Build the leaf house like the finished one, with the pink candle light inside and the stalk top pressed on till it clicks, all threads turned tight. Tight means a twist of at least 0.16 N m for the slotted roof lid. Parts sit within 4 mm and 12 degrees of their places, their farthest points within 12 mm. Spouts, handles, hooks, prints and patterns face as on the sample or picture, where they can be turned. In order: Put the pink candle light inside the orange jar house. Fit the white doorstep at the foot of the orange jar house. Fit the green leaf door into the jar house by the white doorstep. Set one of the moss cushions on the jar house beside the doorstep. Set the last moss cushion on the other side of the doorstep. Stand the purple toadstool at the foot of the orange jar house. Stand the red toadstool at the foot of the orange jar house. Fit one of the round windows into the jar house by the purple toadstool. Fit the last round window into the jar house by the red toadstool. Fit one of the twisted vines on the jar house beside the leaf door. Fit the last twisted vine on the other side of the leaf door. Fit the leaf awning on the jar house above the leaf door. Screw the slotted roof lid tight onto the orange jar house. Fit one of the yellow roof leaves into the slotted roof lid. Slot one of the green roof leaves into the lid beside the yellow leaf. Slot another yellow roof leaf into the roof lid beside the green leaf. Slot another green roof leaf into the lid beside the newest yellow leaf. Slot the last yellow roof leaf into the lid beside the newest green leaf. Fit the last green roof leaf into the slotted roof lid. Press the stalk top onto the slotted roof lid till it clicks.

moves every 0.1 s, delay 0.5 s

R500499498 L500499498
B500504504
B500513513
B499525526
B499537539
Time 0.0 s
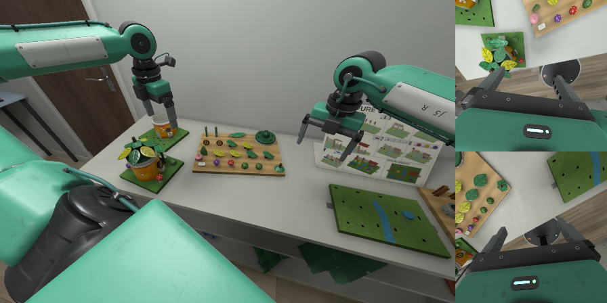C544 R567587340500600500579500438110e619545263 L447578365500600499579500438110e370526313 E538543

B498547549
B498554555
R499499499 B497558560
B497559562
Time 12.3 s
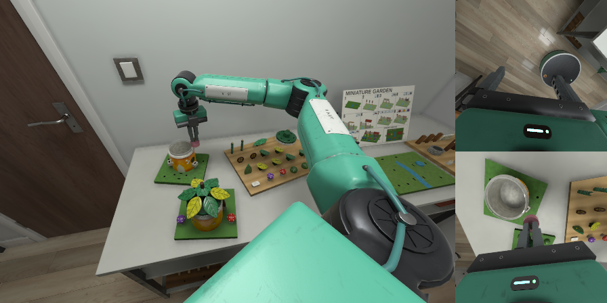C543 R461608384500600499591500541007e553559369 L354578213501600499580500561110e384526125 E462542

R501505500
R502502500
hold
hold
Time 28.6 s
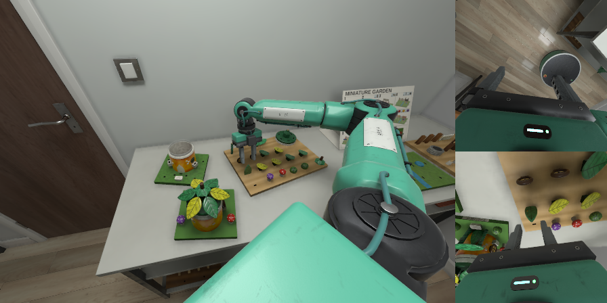C543 R522631373510596473592501538041e602568352 L353578213501600499580500561110e383526125 E462542

hold
hold
hold
R500500499
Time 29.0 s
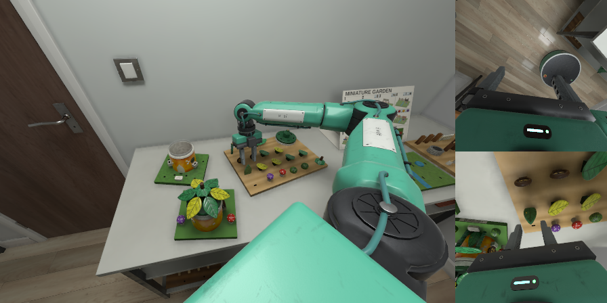C543 R522631373511596473592501539041e602568352 L353578213501600499580500561110e383526125 E462542

R499500499
hold
R500499499
Re499497501
hold
R501502500500502500500
R501509500500506500500
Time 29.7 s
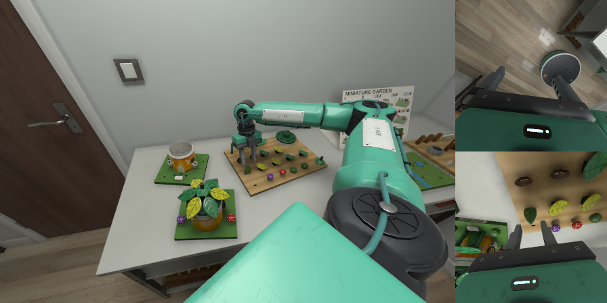C543 R522632373511596473592501539041e601569353 L353578213501600499580500561110e383526125 E462542

R501516500501507500500
R501521499
R501523499
R501523499
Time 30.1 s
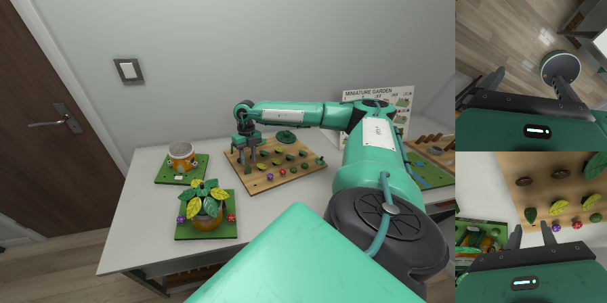C543 R522632373511596473592501539041e601568353 L353578213501600499580500561110e383526125 E462542

R500519499
R500513499
R501507500
hold
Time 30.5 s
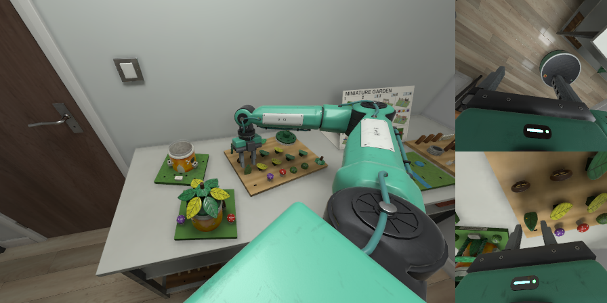C543 R522639373509596473595500532041e601570353 L353578213501600499580500561110e383526125 E462542

hold
R500499499500500500483
hold
hold
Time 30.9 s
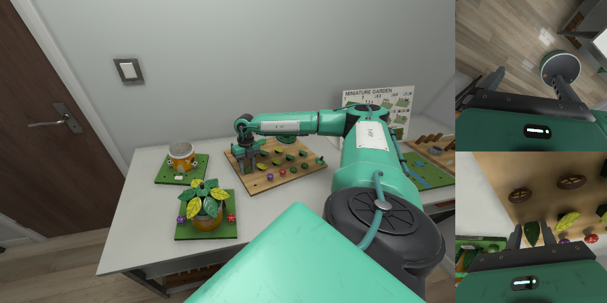C543 R522647373509596473595500532041e600572353 L353578213501600499580500561110e383526125 E462542

hold
hold
hold
R501494499
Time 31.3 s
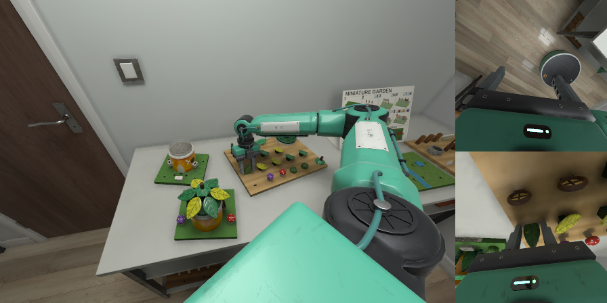C543 R522648374509596473595500532034e600572353 L353578213501600499580500561110e383526125 E462542

R500488499500501500500
R497485498500507500500
R494485496500515500500
R490487494500523500500
R486490493500528500500
R484492493500532500500e504496498
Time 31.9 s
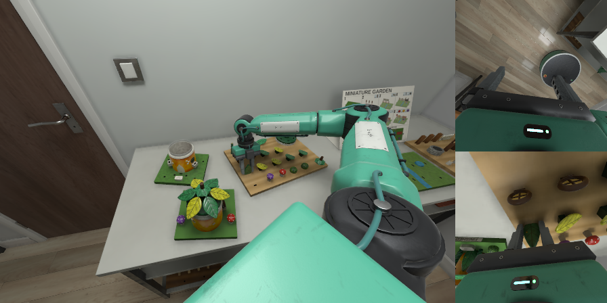C543 R522647373509596473595500532034e600572353 L353578213501600499580500561110e383526125 E462542

R484493493500533500500e504495498
R485494493500533501500
R485495493500534500500
R484495494500534500500
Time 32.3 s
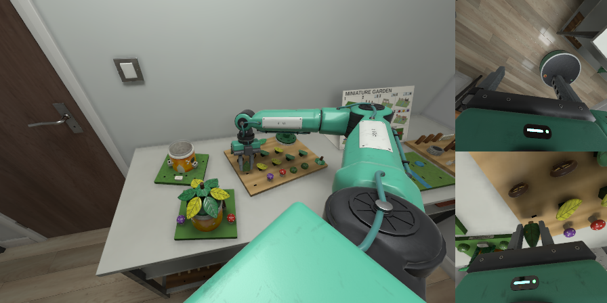C543 R518640372502596471600500506034e602570352 L353578213501600499580500561110e383526125 E462542

R484496494500533500500
R484496495500533500500
R484495496500534500500
R483495495500534501500
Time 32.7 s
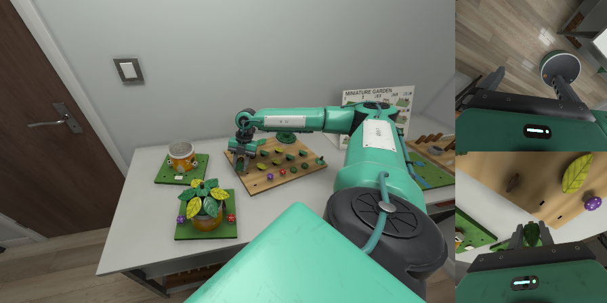C543 R511637369487596474590500457034e604569351 L353578213501600499580500561110e384526125 E462542

R483495495500534501500
R483494496500533500500e494498505
R483494497500533500500e488496508
R482495497500534500500e487500509
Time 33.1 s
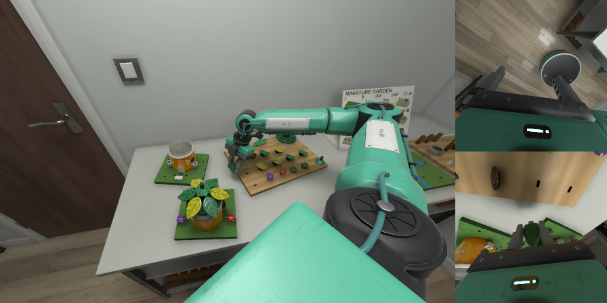C543 R504636367478596482563500422034e605569350 L353578213501600499580500561110e383526125 E462542

R482494498500534500500
R481494498500534500500
R480494498500534500500
R479493499501534500500
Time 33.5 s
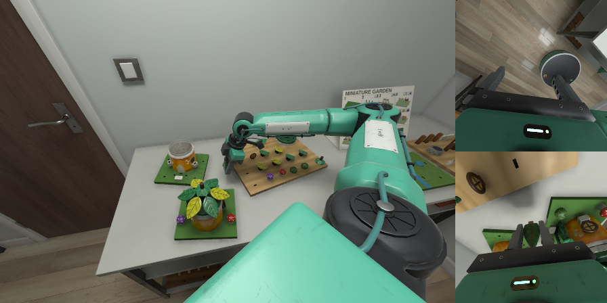C543 R497634366471596495516500401034e603569351 L353578213501600499580500561110e383526125 E462542

R478493500501534500500e465500517
R477492500500534500500e460501516
R475491501500534500500e455504515
R471491503500533500500e452501515
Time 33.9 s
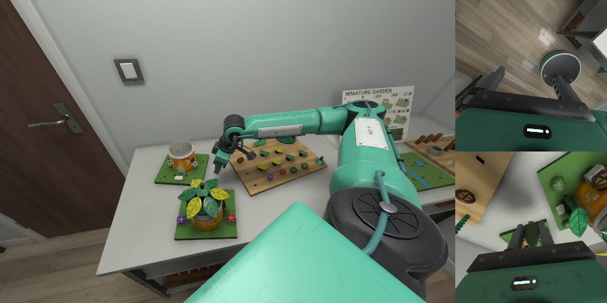C543 R487632365473596511460499408034e593570357 L353579213501600499580500561110e383526125 E462542

R466490505501533500500
R459487508501533500500
R454488511500530501500
R457501512500524501500
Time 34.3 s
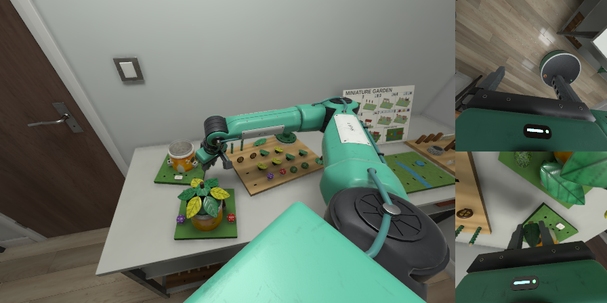C543 R477629365482596523420500440034e577572364 L353579213501600499580500561110e384526125 E462542

R465516510501517501500
R480525506501509501500
R493527503500503501500
R500522501500501500500
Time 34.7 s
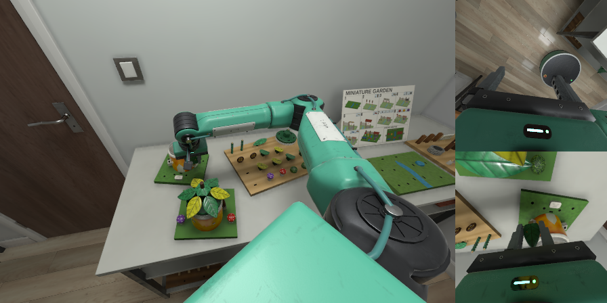C543 R460623368496596529401500486034e551571369 L353578213501600499580500561110e384526125 E462542

R501514500
R501506500
hold
hold
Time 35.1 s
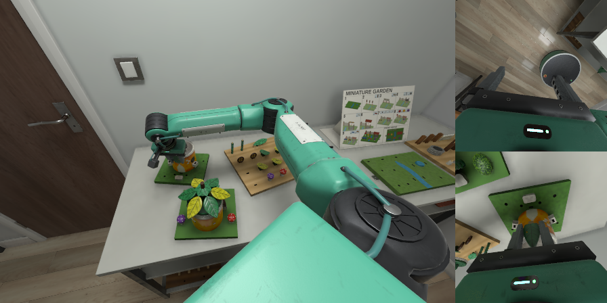C543 R447631372502596530400499508034e539576369 L354578213501600499580500561110e384526125 E462542

hold
hold
hold
R502499500
